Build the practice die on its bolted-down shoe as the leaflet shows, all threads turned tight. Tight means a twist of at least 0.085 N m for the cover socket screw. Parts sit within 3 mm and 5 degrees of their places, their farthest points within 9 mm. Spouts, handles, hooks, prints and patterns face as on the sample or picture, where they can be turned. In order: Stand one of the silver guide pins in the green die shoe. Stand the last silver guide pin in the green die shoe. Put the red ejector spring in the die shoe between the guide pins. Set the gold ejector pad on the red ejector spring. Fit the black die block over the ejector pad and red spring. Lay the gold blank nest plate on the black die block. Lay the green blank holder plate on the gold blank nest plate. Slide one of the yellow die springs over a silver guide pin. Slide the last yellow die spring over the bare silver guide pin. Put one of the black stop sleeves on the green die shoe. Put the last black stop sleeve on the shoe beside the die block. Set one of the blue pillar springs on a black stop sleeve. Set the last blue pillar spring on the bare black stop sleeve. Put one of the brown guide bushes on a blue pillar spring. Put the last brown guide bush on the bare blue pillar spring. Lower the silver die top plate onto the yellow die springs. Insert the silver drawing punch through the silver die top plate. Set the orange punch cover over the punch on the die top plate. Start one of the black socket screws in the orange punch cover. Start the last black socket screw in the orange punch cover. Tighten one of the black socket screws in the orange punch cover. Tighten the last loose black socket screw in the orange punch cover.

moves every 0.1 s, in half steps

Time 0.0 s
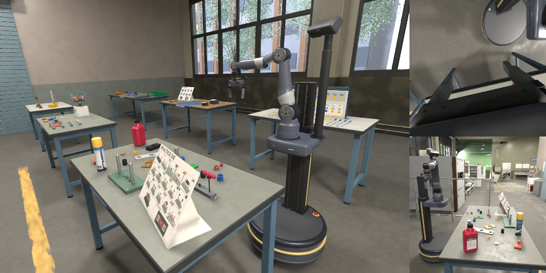C517 R560552675501600500568500427110e625481622

hold
B500501499
B500505496
B500510491
B500515486
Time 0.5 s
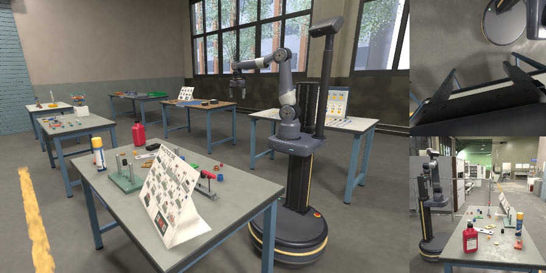C517 R563552675501600500567500426110e626481621

R502498498 B500520482
B499525477
B499529473
B500533469
B501537466
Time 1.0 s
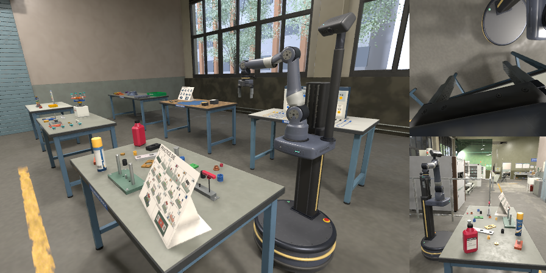C517 R579552672500600500559500419110e636481613

B500542462
B500546457
B501550454
B501553451
B501557447
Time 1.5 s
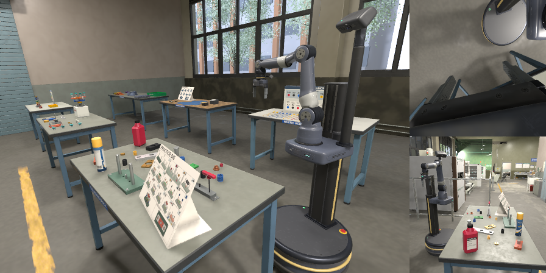C517 R606552663500600500544499410110e651481595

B501560444
B501563442
B502565440
B502567438
B502569436
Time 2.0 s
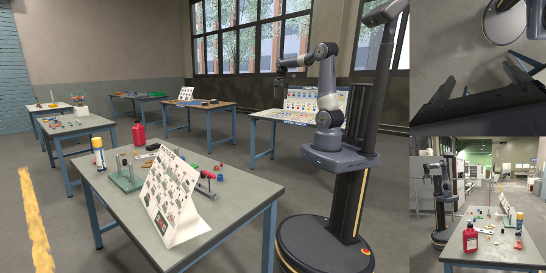C517 R638552644500600500523499403110e667481569

B502572433
B502572433
B503574431
B503574432
B503575430
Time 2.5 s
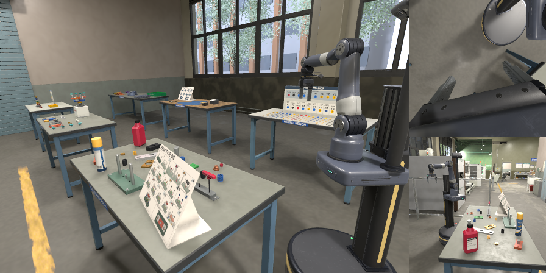C517 R669552614500600500497500400110e677481534

B502575431
B502575430
B502573432
B502572433
B502573433
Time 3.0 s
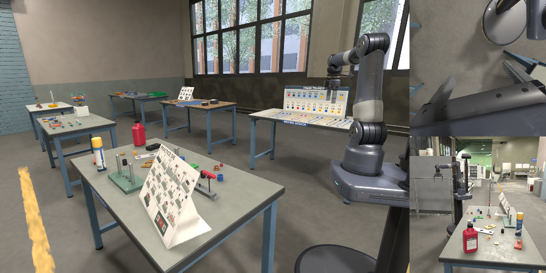C517 R691552577500600499471499404110e678481498

B502571435
B502568437
B502565439
B502563442
B501561444
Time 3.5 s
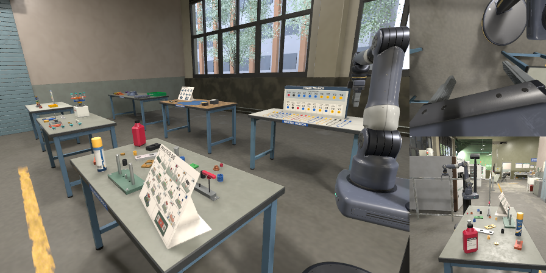C517 R702552540500600500450500414110e671481466

B501558446
B501554450
B501551453
B501548455
B500544459
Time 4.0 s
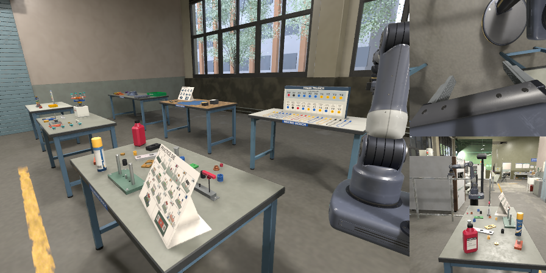C517 R704552510500600500435500424110e659481442

B500539464
B500536467
B500530472
B500525476
B500521480
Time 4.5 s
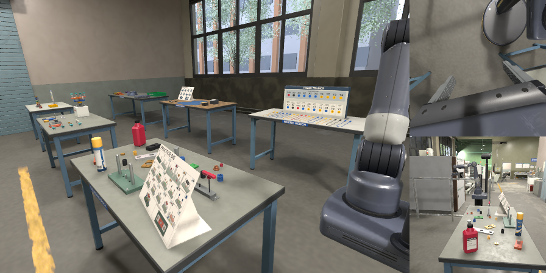C517 R703552492500600500427500432110e650481428

B500517485
B499512489
B499507494
B500504498
B501506500
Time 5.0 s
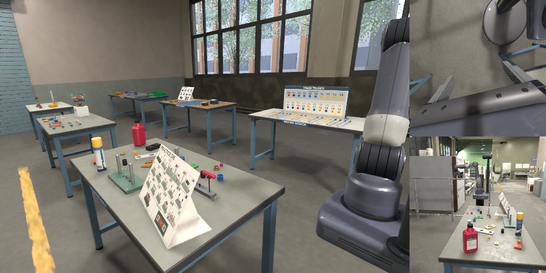C517 R702552487500600500425500434110e647481424

B500514500
B500524500
B500533500
B500541500
B500548500
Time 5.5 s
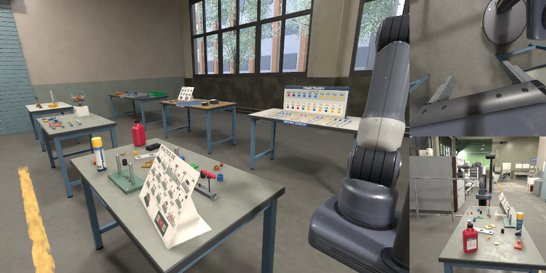C517 R689552476500600499425500434110e636481414

B500553500
B500559500
B500563500
B500567500
B500568500
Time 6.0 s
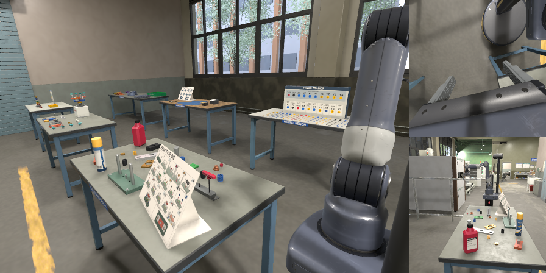C517 R664552454500600499425500434110e611481393

B500569500
B500568500
B500568500
B500564500
B500559500
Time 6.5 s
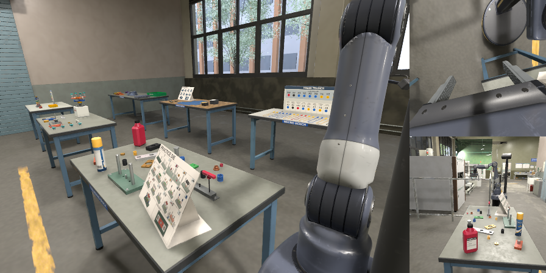C517 R636552430500600500425500434110e584481369

B500553500
B500547500
B500541500
B500532500
B500524500
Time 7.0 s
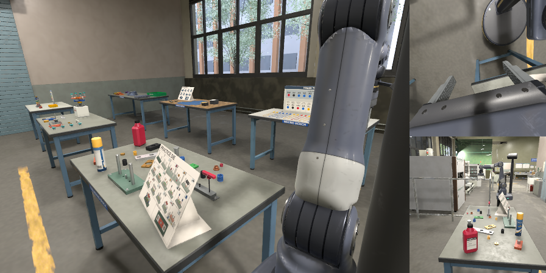C517 R619552415500600500425500434110e565481353

B500515500
hold
hold
hold
hold
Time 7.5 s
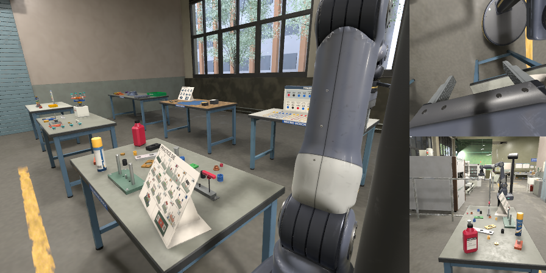C517 R618552413500600500425500434110e563481350

hold
hold
B500503497
B500507492
B500513487
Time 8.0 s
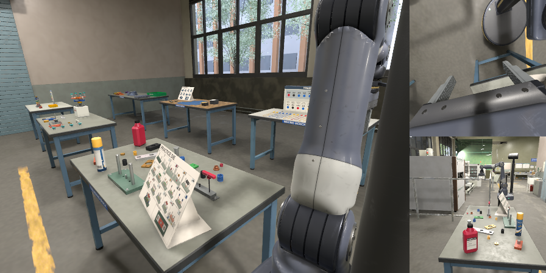C517 R618552411500600499424500435110e562481349

B500519482
B500525476
B500529470
B501534465
B501539461
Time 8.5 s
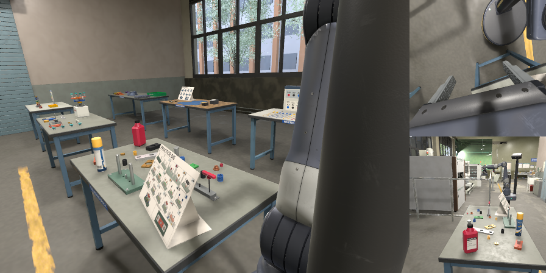C517 R615552395500600499417499444110e553481340

B501543456
B501547452
B501551448
B502555444
B502560440
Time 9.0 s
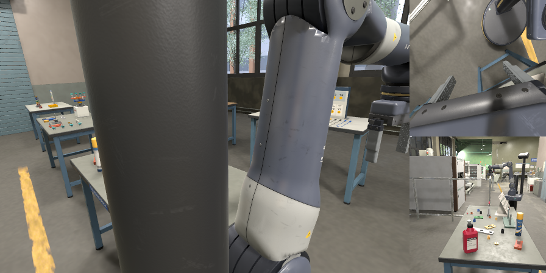C517 R605552366500600500408499461110e535481325

B503563437
B503565434
B503568431
B503570429
B504571428
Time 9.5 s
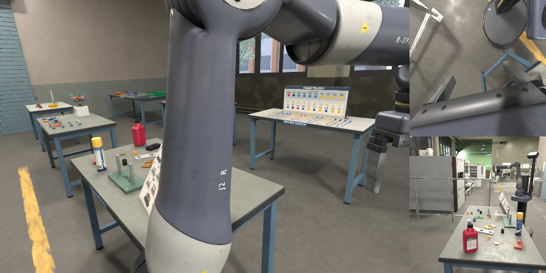C517 R584552333500600500401500486110e507481311

B504573425
B504574424
B504573426
B504573426
B504574425
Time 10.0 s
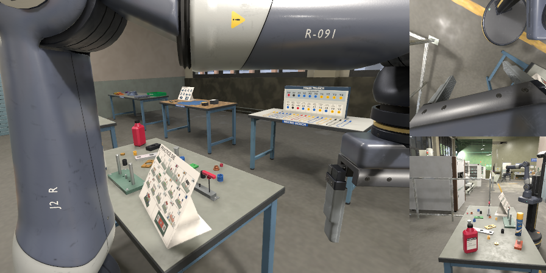C517 R552552303499600500401499514110e471481305

B503572427
B503571428
B503571428
B504568431
B503565434
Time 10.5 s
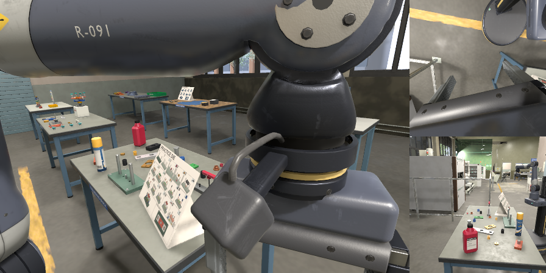C517 R514552285500600500408500540110e437481308

B503564435
B502560439
B502557442
B502553446
B502549450
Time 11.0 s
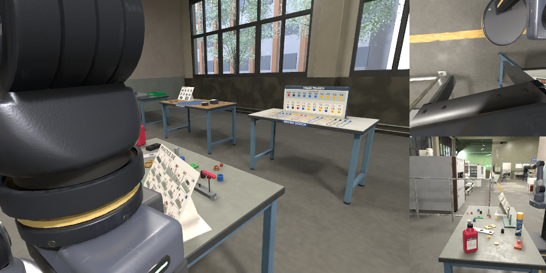C517 R481552278500600500420500560110e410481317

B501545454
B500541458
B500536464
B501531468
B501526474
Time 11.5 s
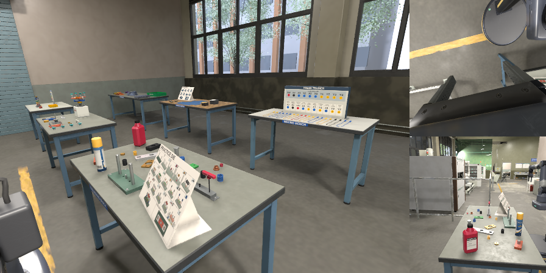C517 R459552277500600500429500570110e394481327

B500521479
B500515485
B500509490
B500505495
hold
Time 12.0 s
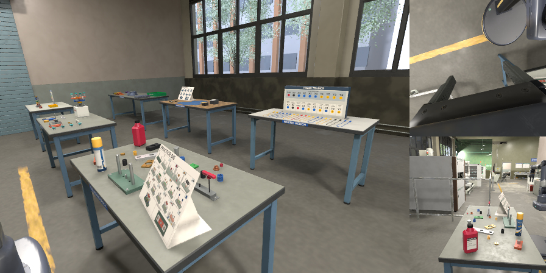C517 R453552278500600500432500573110e389481331

hold
hold
B501501500
B503506500
B506513499
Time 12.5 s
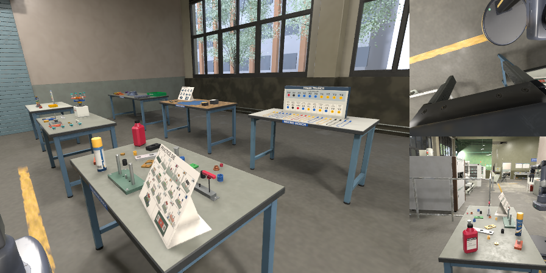C517 R453552279499600500432499573110e388481332

B509521499
B513528499
B516534499
B519541499
B521547499
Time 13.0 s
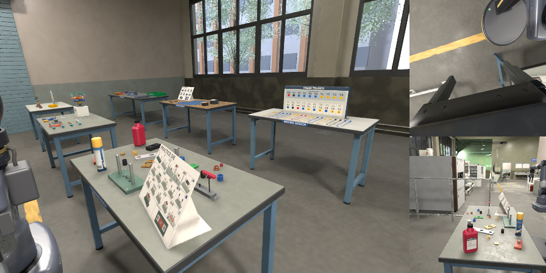C517 R446552297499600500432499574110e383481349

B524552498
B526555498
B527558498
B528561498
B530563498
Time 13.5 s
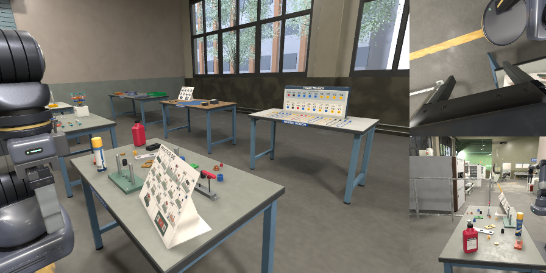C517 R435552330500600500433500574110e373481381

B530564498
B530565498
B529563498
B528561498
B526557498
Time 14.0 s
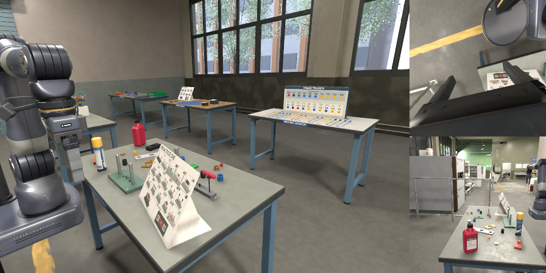C517 R424552366500600500433500575110e361481417

B525553499
B523548499
B520543498
B517538498
B515532499
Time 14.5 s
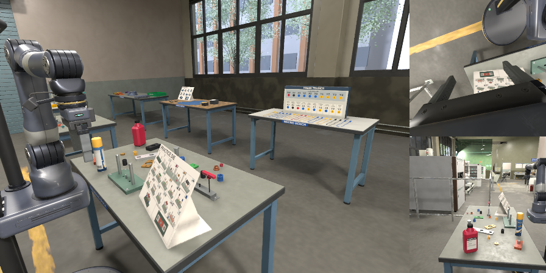C517 R416552391500600500434500575110e353481444

B512525500
B508517500
B504509500
hold
hold
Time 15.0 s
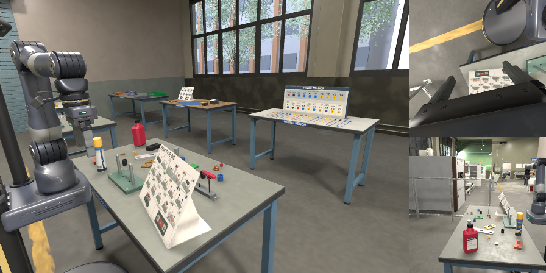C517 R414552398500600500434500575110e351481453

hold
hold
hold
R500506500e500508500
R500522500e500522500
R500538502e500536500
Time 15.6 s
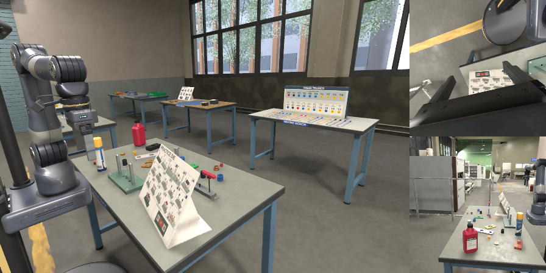C517 R414555398500600500434500575110e351483453

R500548502e500542500
R500550500e500544500
R500548500e500544500
R500542502e500542500
R498532502e498540502
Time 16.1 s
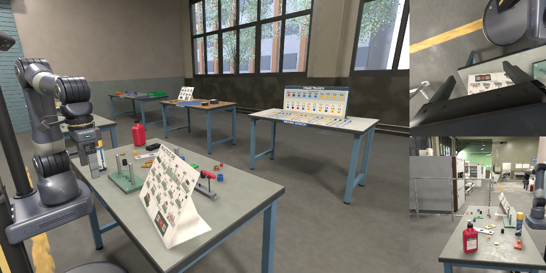C517 R414568398499600500434500575110e351494453

R498514500e498528502
R500502500
hold
hold
hold
R508482512500496500460
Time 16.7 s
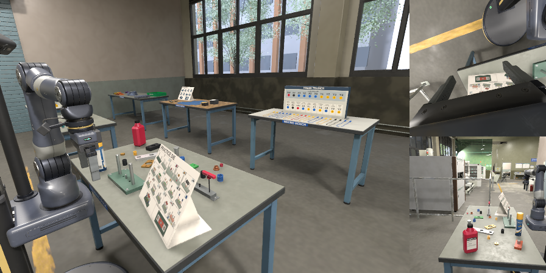C517 R414569398500600500434500575110e351498453

R520468528500492500460
R542478554500486500460
R560498576500480500460
R570508588500474500460
R570510588500474500460
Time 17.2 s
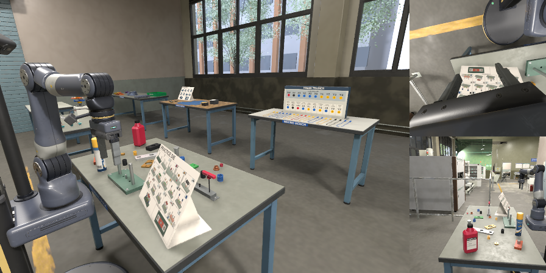C517 R426566413499600500423500564074e354498455

R570510586500474500460
R568510586502476500461
R568508588502474498500
R568508586500474498500
R570508586500476500500
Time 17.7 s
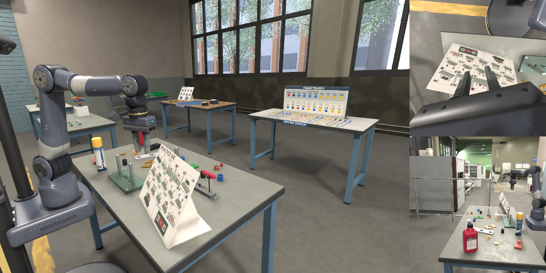C517 R446568436499600499410500544029e364501458

R570510586502476500500
R570510586502474498500
R566508586500474498500
R564508590500474500500
R556508592502476500500
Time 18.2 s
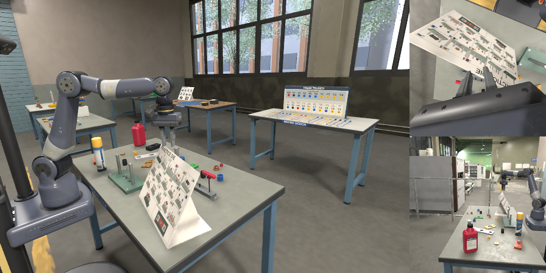C517 R465571460499600499402499521026e380507463

R540510598502476498500
R522512606500476498500
R512518606500476500500
R510528604502478500500
R510540600502478500500
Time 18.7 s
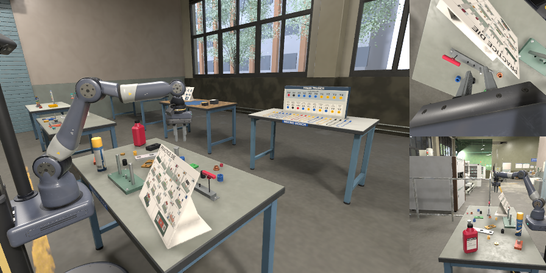C517 R472576489499600499400499499026e389513474

R508552592500480500500
R508568580500482498500
R508580570502484498500
R506592554502488500500
R504598540500492500500
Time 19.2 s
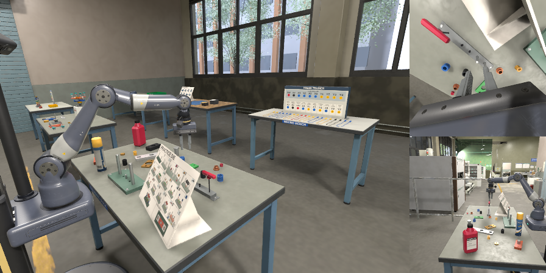C517 R475596510499600499402499482026e396520484

R502592526500494500500
R500584514
R500564506502498498500
R498542502
R498522500
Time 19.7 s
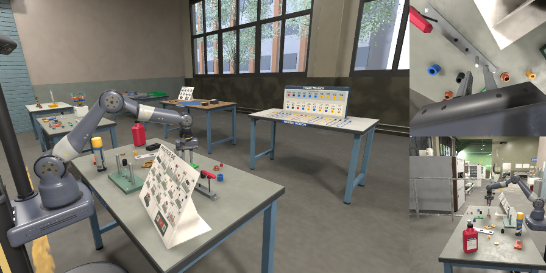C517 R475616514500600499402500479026e401526488

R498510498
R498504498
hold
hold
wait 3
R498496498
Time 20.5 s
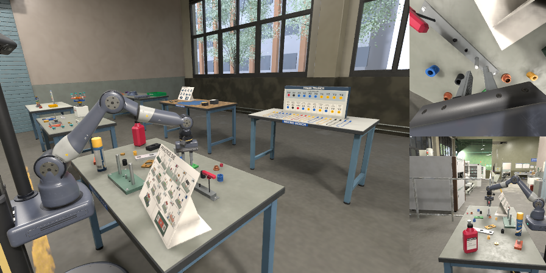C517 R475618514500600500402500479026e401527488

hold
hold
hold
R500518494
R502536492
R502546494
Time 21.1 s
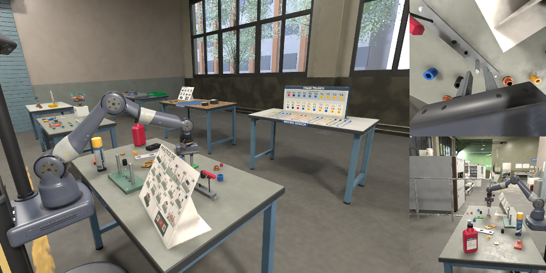C517 R475623513500600500402500479026e402528488

R500542498
R500530500500500500500
R500514500
R498504500
hold
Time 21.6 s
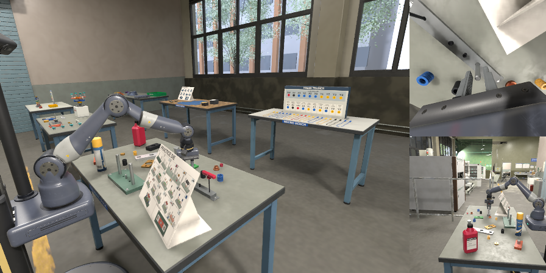C517 R475629513500600500402500479026e404531488

hold
R498498498500500500480
hold
hold
hold
hold
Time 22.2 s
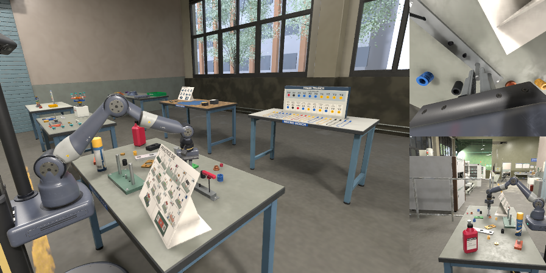C517 R475629513500600499402500479011e404531488

hold
R500494500
R500474500
R498450498
R496426498
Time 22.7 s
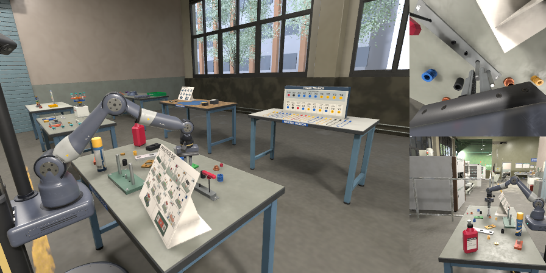C517 R475622513500600499402500479011e403529488

R492412500
R476408508
R456412518
R428438528
R408472534
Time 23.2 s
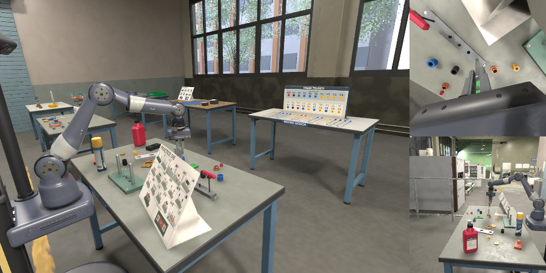C517 R464602518500600499402500479011e391517487

R398498538
R398512538
R400520536
R398520532
R396520524
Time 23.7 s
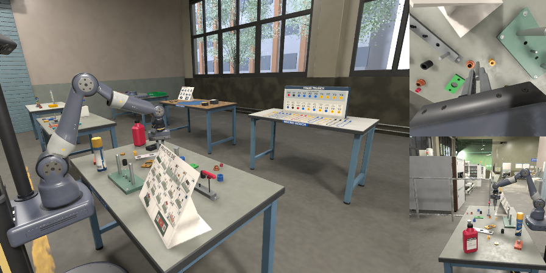C517 R436606528500600499402500479011e374507488

R394520512
R392520498
R394520486
R396520474
R402518464
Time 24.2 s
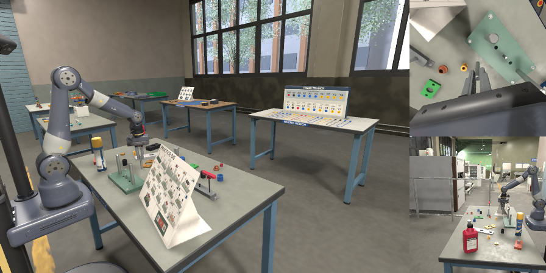C517 R407612525500600499402500479011e359501483

R412518460
R428520462
R454526474
R478528486
R492522494
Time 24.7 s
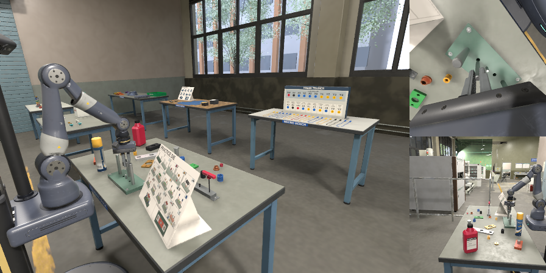C517 R393618519500600499402500479011e351498478

R498512498
hold
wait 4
R502500500
hold
hold
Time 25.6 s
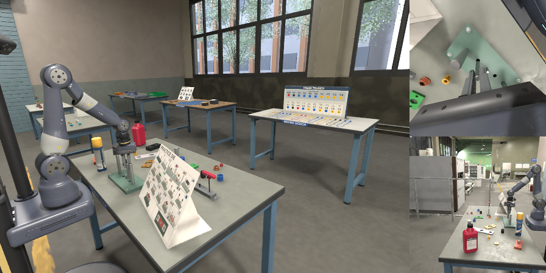C517 R394619519500600499402500479011e352499479

hold
R500514498
R500526498
R500526500
R500518500
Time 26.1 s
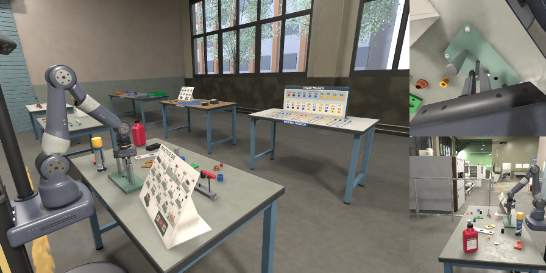C517 R394624519500600499402500479011e355499481

R500516498
R498520498
R500520500
R500524500
R500528498
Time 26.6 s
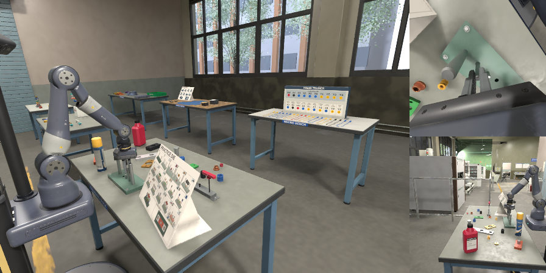C517 R393627519500600499402500479011e357500484

R500532498
R500532498
R500528500
hold
hold
R500512498
